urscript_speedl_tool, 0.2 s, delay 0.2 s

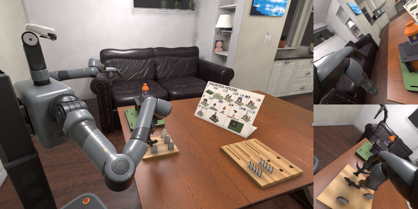R -30 528 827, -3 99 10, -37 -11 92, 40, tips 17 18 124, 26 75 125, 6 75 125, -13 40 67. L -320 400 1339, 23 94 25, -63 34 -69, 96, tips 17 13 122, 29 -106 123, 6 -107 125, -18 -107 121. Base. Camera 673, 0 42 91, 100 -1 0

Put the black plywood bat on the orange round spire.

speedl(in_tool([-0.001, -0.003, 0.068, 0.00, 0.00, 0.00]), a=5) # right
rq_move(147) # right
set_thumb([0.000, 0.000, 0.000]) # right
set_index([0.000, 0.000, 0.000]) # right
set_middle([0.000, 0.000, 0.000]) # right
set_ring([0.000, 0.000, 0.000]) # right
speedl(in_tool([0.000, 0.000, 0.000, 0.00, 0.00, 0.00]), a=5) # left
rq_move(0) # left
set_thumb([0.000, 0.000, 0.000]) # left
set_index([0.000, 0.000, 0.000]) # left
set_middle([0.000, 0.000, 0.000]) # left
set_ring([0.000, 0.000, 0.000]) # left
set_base([0.000, 0.000, 0.00])
